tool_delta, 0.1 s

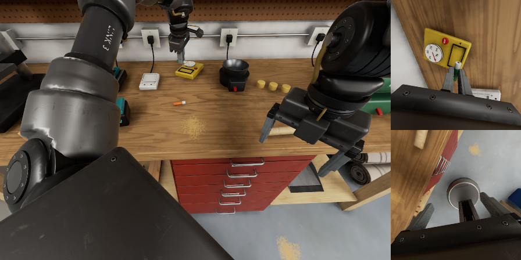R 197 273 193, 0 100 0, 74 0 -68, 110. L -65 335 762, 0 97 25, -35 24 -90, 11. Camera 422, 0 73 68, 100 0 0

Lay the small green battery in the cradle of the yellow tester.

R500500500 L513481506503499506489
